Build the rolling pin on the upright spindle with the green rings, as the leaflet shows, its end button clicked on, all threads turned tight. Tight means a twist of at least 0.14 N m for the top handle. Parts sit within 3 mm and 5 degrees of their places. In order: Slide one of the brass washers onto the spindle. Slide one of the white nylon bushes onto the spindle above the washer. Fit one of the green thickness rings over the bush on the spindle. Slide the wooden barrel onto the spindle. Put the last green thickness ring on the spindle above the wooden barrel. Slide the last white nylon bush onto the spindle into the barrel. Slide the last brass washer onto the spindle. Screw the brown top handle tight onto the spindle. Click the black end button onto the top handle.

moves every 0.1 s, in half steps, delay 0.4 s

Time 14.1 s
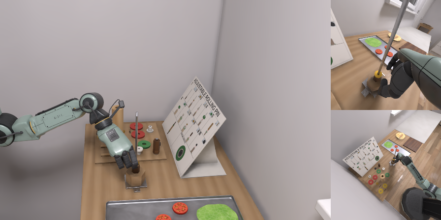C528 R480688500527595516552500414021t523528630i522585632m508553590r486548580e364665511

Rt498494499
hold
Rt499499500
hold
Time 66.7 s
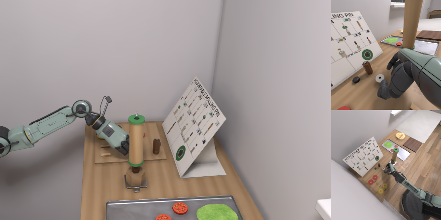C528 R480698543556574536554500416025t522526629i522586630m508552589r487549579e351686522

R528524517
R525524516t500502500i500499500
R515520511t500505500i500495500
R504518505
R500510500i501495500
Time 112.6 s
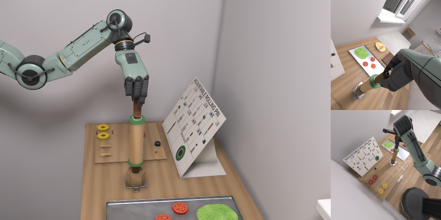C528 R485624503500600500541500409012t519535648i521579650m508553577r487550569e395611520

R497500497500412500500t500499500
R499500498502410499500t500498500m500499504r500499503
R500500500502406499500
R500500500503406501500
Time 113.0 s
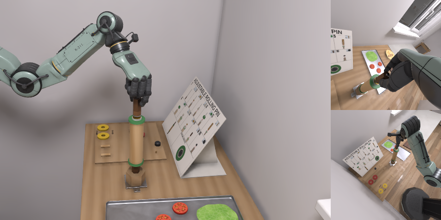C528 R485624503500600500575500434014t520533648i521580650m508553577r487549569e391617516

R500500500503408501500m500500503r500500503
R499500498502410499500t500499500i500501500r500500505
R499500498504412499500m500500503r500500506
R500498500504414500500m500500503r500500505
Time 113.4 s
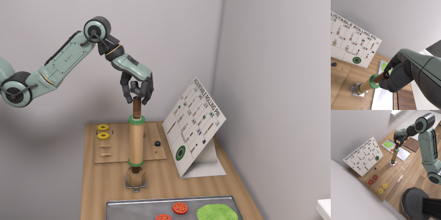C528 R485624503500600499600500497016t520531648i521581650m508552580r487548572e388621505

R500498500503426501500t500502500i500499500m500501507r500500503
R499498498502458499500t500505500i500497500
R499498498502484499500r500500501
Rt500504500i500497500
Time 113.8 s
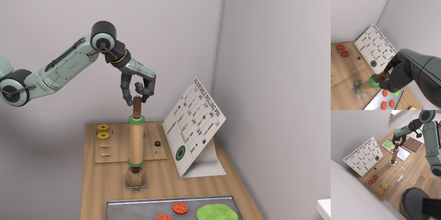C528 R485624503500600499580501560017t520531648i521582650m508552583r487548577e392615495

R498500501501498502500t500501500i500496500
R498500501500496500500t500503499i500497499
R500500500500506500500t501508498i501492498m500500497r500500497
R500500500500540500500t501515496i502487496m500499496r500500496
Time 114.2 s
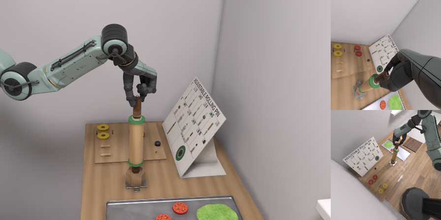C528 R485624503500600500560500580013t520534649i521580650m508553589r487548580e396607491

R499500503500568500500
R499500503500582500500i502487496m500500496r500500496
R499500503500588500500m500500496
R501500502500590500500m500500496r500500497
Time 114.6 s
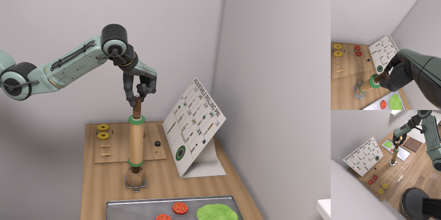C528 R485624503500600500564500577011t520535648i521578650m508553588r487548578e396607491

R501500502498590501500m500500496r500501497
R501500502497590499500
R501500502497590499500t502514496m500500496r500501497
R501498502496590501500
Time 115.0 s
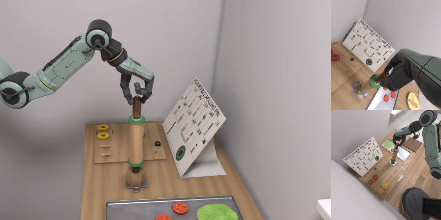C528 R485624503500600501597500524010t519536648i521578649m508552583r487548574e390618498

R501498502496590501500m500501497r500501497
R501500502498590501500
R500498500498586501500
R500498500496556501500m500501499r500502499
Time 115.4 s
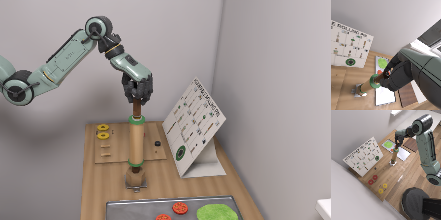C528 R485624503500600501591500458010t519536648i521578649m508552579r487550570e388621509

R500498500496522501500
R500498500
hold
hold
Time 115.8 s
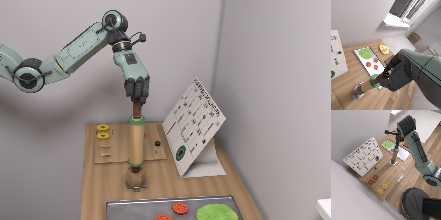C528 R485624503501600501547501412010t519536648i521578649m508553576r487550568e394614518

hold
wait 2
R500498500
hold
hold
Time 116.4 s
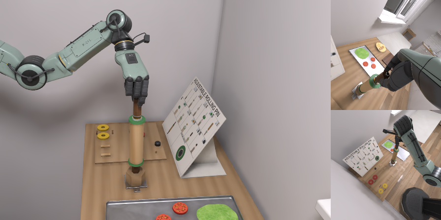C528 R485624503500600500543500410010t519537648i521578649m508554576r487552567e395612520

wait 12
Rt503513497i501488497
R500498500500502500500t501506499i500494499
Rt499500500i501500500
R500498500500504500500t499499500i501500500
R500500500500498500500i500501500
R500500500500466500500t500499500
R500500500500432500500i499501500
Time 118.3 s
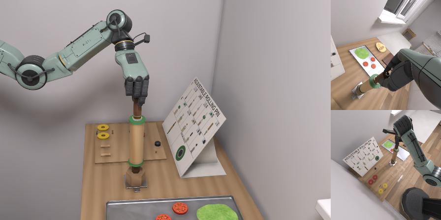C528 R485624503500600500543500410011t520536648i520578650m508554576r487552567e395611520

R497500499502414499500t500499500
R497500499502410499500
R499500498502410499500t500498500m500500501r500499501
R499502498502410499500i500499500
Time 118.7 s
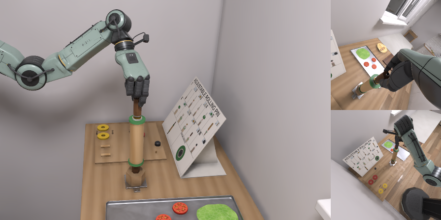C528 R485624503500600500551500414013t519535648i521579650m508554576r487552567e394613519

R499502498502410499500i501499500
R499500498502408499500m500499502r500500501
R499498498502408499500t500499500i500501500m500499506r500498505
R499500498503412501500t500498500i499502500m500500507r500499506
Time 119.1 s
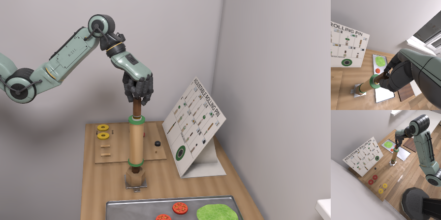C528 R485624503500600499593500464015t519533649i520580650m508554576r487552568e389621510

R500500500503412501500m500500507r500499506
R500500500503416501500m499501504r500499506
R499498498504426500500r500498505
R499498498503432501500m500500503r500499504
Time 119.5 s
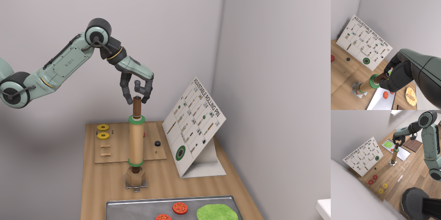C528 R485624503500600499595500532015t519532648i521580650m508553579r487551570e390618499

R499500498502440499500t500502500i500499500m500499504
R498498501502464499500t500505500i500496500m500499504
R498498501501488502500
R498500501501496502500t500504500i500496500
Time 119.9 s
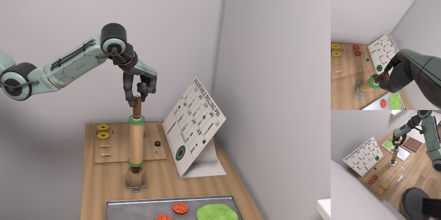C528 R485624503500600499558500581018t519531648i520582650m508554585r487549578e397606491

R500500500500498500500t500504500i500495500
R500500500500498500500t500499500
R501500502500504500500t500502499
R500500500500526500500t501508498i501492498m500500497r500500497
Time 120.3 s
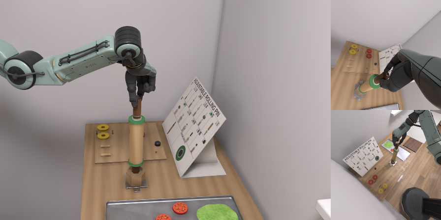C528 R485624503500600500532500595013t519534648i520579650m508552589r487549580e402597489

R500500500500548500500t502516496i502488496m500500496r500500496
R498500501500558500500i502487496
R498500501500566500500t502517496i502486496m500500496r500500497
R500500500500576500500t502516496m500500496r500500497
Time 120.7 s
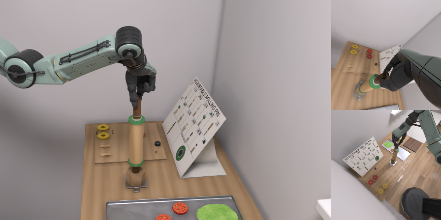C528 R485624503500600500532500595012t519534649i521577650m508552589r487549580e402597489

R500500500498582501500r500500497
R501500502498586501500m500500496r500500497
R501500502497588499500t503515496m500500496r500501497
R501500502497590499500
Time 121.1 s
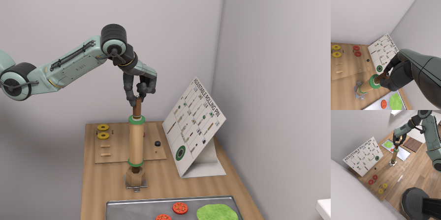C528 R485624503500600500568500573009t519536648i521576650m508553585r487549575e395610492

R501500502498590501500m500500497r500501497
R501500502498590501500
R501500502498590501500m500501497r500501498
R500500500496590501500
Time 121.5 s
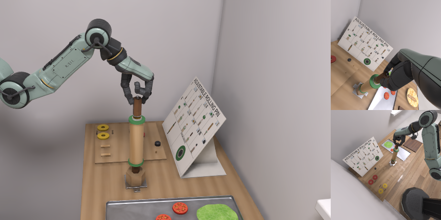C528 R485624503500600501599500517009t519537648i521576650m508553580r487549572e389620500

R500500500496588501500r500502499
R501500502499586503500t503513496i502487496
R501500502499560503500t501505499i501495499r499500500
R500500500496524501500t500499500i500501500r500499501
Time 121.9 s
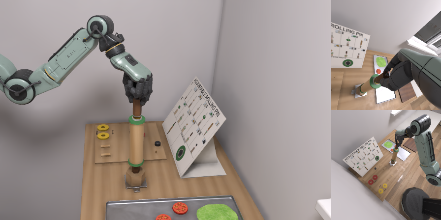C528 R485624503501600502587500450009t519537648i521576650m508553577r487550569e389620511

R498498501499506503500
hold
R500500500500472500500t500499500i499501500
R502500499500436500500t500498500i499502500
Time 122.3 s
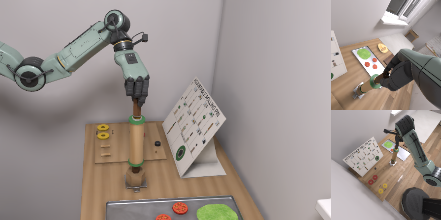C528 R485624503501600501544500410010t519536648i521576650m508554576r487552568e395612519

R499500498500418500500t500495500i499505500m500500502r500499502
R497500499500412500500t501494500m500500505r500498506
R499500498500410500500t501497500i500502500m500499505r500498507
R500500500502408499500m500499509r500499507
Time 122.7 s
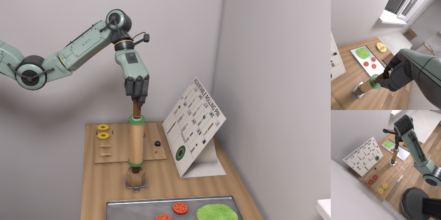C528 R485624503500600500549500413012t519535649i520578650m508554576r487551569e394613519

R500500500502406499500m500500505r500500505
R499500498502406499500m500501505r500500504
R499500498504408499500m500500503
R499500498504412500500m500500503
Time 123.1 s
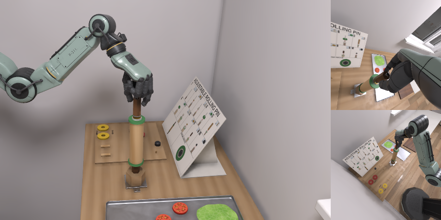C528 R485624503499600499592500460020t519529649i520583650m508553580r487549574e389621510

R499498498503414501500
R500498500502416499500i500498500m500500502
R500500500502438499500t500504500i500494500
R500500500503470501500t500505500i500493500
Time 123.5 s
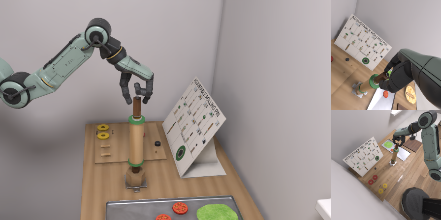C528 R485624503500600499596500529019t519530649i520583650m508553586r487548579e390619499

R499498498503490501500t500505500i501493500
R497498499500496500500t500504500i501493500
R498500501500496500500t500501500i501496499
Rt500507498i501491497m500500499r500500498
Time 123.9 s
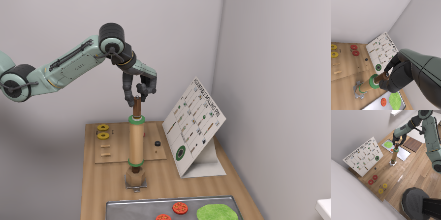C528 R485624503500600499564500577017t519530649i520581651m508553589r487548580e396609492

R500500500500520500500t501513496i502487495m500500496r500500496
R500500500500554500500t501516495i502485495
R498498501500574500500m500500496r500500496
R498498501500582500500t502516496i502485496m500500496r500500497
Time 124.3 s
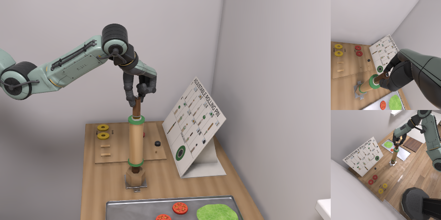C528 R485624503500600500559500581012t519533649i521575651m508553589r487548580e397607491

R501498502500588500500m500500496r500500497
R501498502498590501500t503515496m500500496r500501497
R501498502497590499500
R501500502497592499500m500500496r500501497
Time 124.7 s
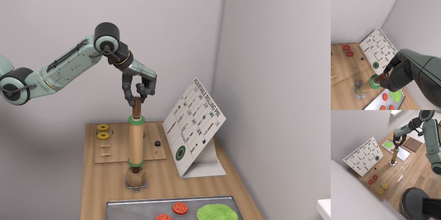C528 R485624503500600500583500556010t519535648i521574650m508553585r487549576e392614494

R499498503498592501500
R499498503496590501500t503516496m500500497r500501497
R501498502496588501500m500501498
R501498502498588501500
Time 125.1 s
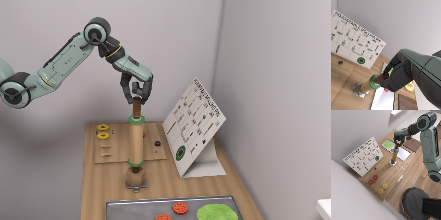C528 R485624503500600501600500493010t519534648i521574650m508553580r487549572e388621504

R501498502498576501500r500501499
R501498502496544501500
hold
R498498501
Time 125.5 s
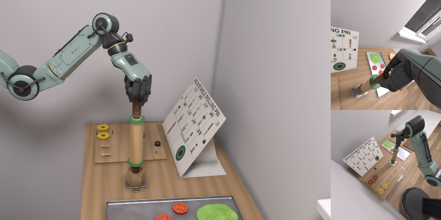C528 R485624503500600501572501431010t519534648i521574650m509553577r487550569e391618515

hold
hold
hold
hold
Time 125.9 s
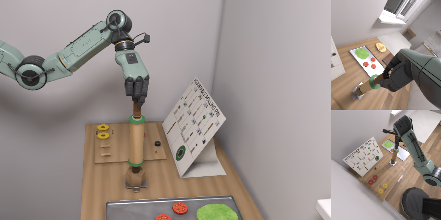C528 R485624503500600500543500410011t519535648i521574650m509554576r487551568e395612520

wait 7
R500498500500502500500t502512497i502488496
R500500500502504499500t501505499i501495499
Rt500499500i500501500
R498500501500496500500
R498500501500466500500t500499500
R500500500500432500500t500499500i499501500
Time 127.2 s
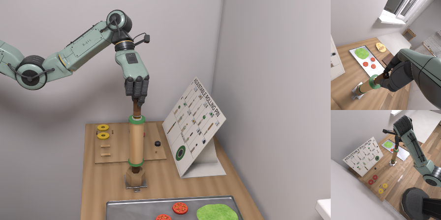C528 R485624503500600499543500410011t519535648i521574650m509554576r487551568e395612520

R499500498500416500500t500497500i499502500
R497500497500412500500t500494500i499507499m500500502r500499503
R499502498502410499500t500494500i499507499m500501505r500499506
R500502500502410499500t500497500m500500506r500499506
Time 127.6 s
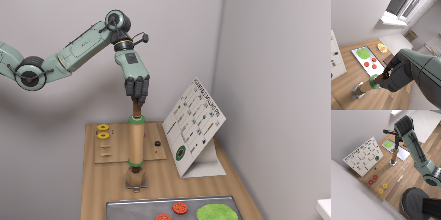C528 R485624504500600500552500414013t519533649i521576651m509554576r487551568e394614519

R499500498502410499500t500501500i500501500m499498509r500499507
R499498498502410499500t500503500m499498507r500499506
R499498498503410501500i500498500r500498505
R499500498503412501500t500502500m500500503r500499503
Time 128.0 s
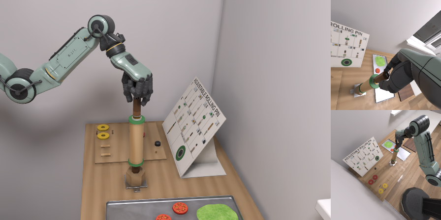C528 R485624503500600499593500464021t519528649i520582650m509554578r487550570e389621510

R501500497504414500500m500500503
R499500498503418501500
R499498498502442499500t500503500i500496500
R500498500502474499500t500505500i501495500
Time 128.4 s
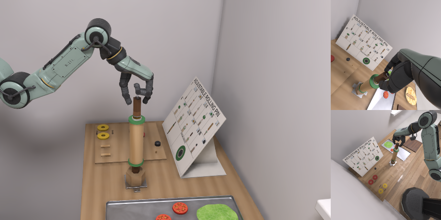C528 R485625504500600499595501531020t519529649i520584650m508552587r487549578e390619499

R498500501503492501500
Rt500504500i501495500
R500500500500498500500t500504500i500495500
Rt500499500i500499500
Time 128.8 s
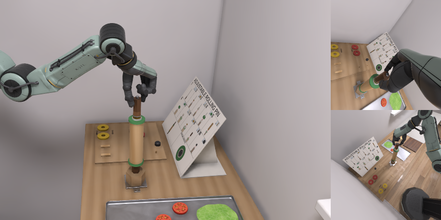C528 R485624503500600499563500578018t519530649i520582650m508552590r487548580e396608492

R500500500500522500500t500506498i500495498m500500499r500500499
R498500501500556500500t501511497i502489497m500500496r500500496
R498500501500576500500t502516496i502486496
R498500501500584500500m500500496r500500496
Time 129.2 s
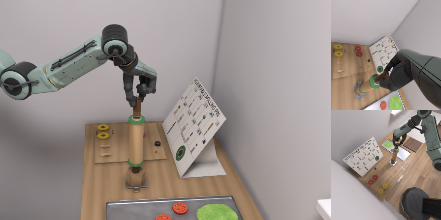C528 R485624503500600500560500580011t520535649i521577650m508552590r487548580e397607491

R501500502500588500500t502515496i501486496m500500496r500500497
R501500502498590501500i502486496m500500496r500500497
R501500502498590501500m500500496r500500497
R501500502497590499500m500500496r500501497
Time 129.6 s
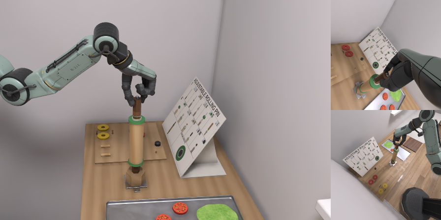C528 R485625503500600500584500555010t519535648i521576650m508552587r487548576e392615494

R500498500496590501500
R500498500496590501500m500500496r500501497
R501500502496590501500
R501498502498588501500
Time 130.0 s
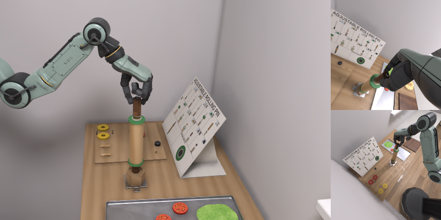C528 R485625503500600502600500490009t519536648i521576650m508552582r487548573e388621504

R501498502498574501500t502509498i501491498
R501498502496542501500t500502500i500498500m500500501r500500501
R500498500498514501500t500499500i500501500
R500498500498504501500
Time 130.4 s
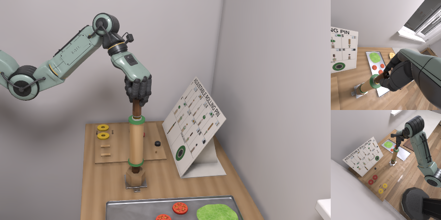C528 R485625503500600501571501430009t519536648i521576650m508553578r487550569e391618515

R500500500500488500500t500499500i500501500m500500501
R500500500500454500500i500501500
R497500499500426500500t501497500i500504500
R497500499500414500500i500503500
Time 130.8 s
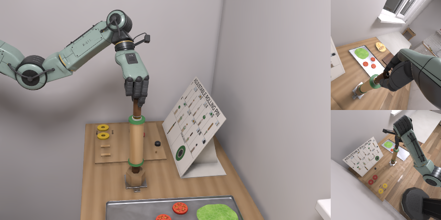C528 R485624503500600500542500409011t519535649i521577650m508552578r487550570e395612520

R499500498500410500500i499502500m500500503r500499503
R499500498500410500500t500498500i499501500m500500507r500499506
R500500500503410501500t500499500m500500507r500499507
R500500500503410501500m500500503r500500506
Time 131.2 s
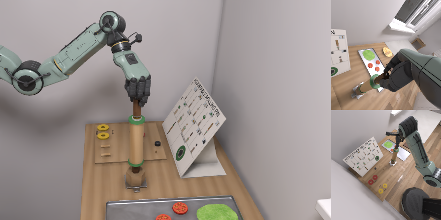C528 R485625503500600500567500426013t519533649i521579650m508552578r487550570e391617516

R499498498504410499500m500500503r500500504
R499500498504410499500m500500503
R499500498502412499500
R500498500503414501500m500500503r500500501
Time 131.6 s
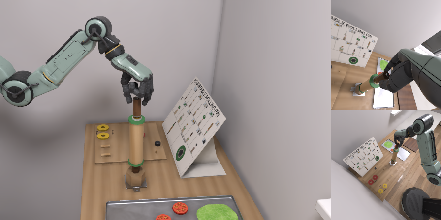C528 R485625503499600499599501485017t519531649i520582650m508552584r487549575e388621506

R500498500503422501500t500502500i500497500
R500498500502450499500t500505500i500494500
R500498500502480499500m500501501
R499498498503494501500t500505500i500494500
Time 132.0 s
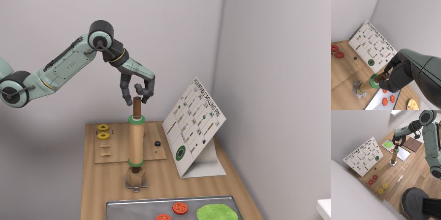C528 R485625503500600499586501550018t519530649i520582650m508552588r487549579e392616496

Rt500502499i500496499
R500500500500498500500t501507498i502491497m500500497r500500498
R500500500500502500500t501513496i502486495m500499496r500500496
R498500501500532500500t501515496i502485495
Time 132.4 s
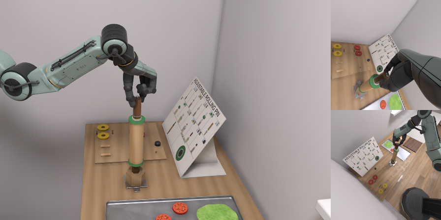C528 R485624503500600499561500580012t519533649i520578651m508552590r487549580e396608491

R498498501500564500500m500500496r500500496
R498498501500578500500i502486496m500500496r500500497
R499498503500584500500m500500496r500500497
R501498502497590499500t502514496m500500496r500500497
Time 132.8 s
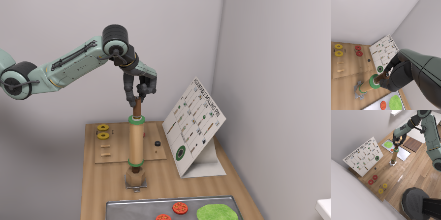C528 R485625503500600500560500580011t519534648i521576650m508552588r487549578e397607491

R501498502497592499500
R499498503498590501500m500500496r500501497
R499498503498590501500
R501498502497590499500m500500497r500501497
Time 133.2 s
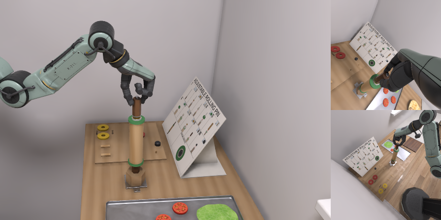C528 R485625503499600501593500536010t519535648i521576650m508552583r487549574e390618497

R501498502498590501500
R501498502496588501500m500501498r500501498
R501498502496588501500
R501498502498564501500
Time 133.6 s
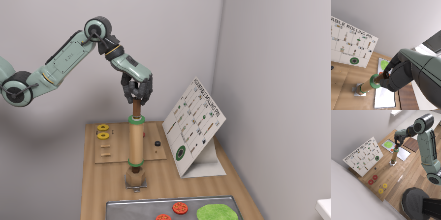C528 R485625503500600501595501468010t519535648i521576650m509552579r487549570e388621508

R498498501498528501500m500501499r499501499
hold
hold
hold
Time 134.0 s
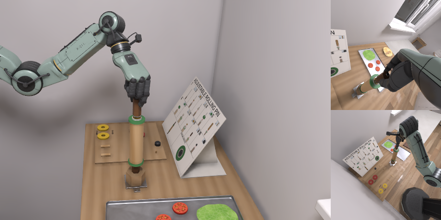C528 R485625503501600501554501416010t519535648i521576650m509553576r487550568e393614518

hold
hold
hold
hold
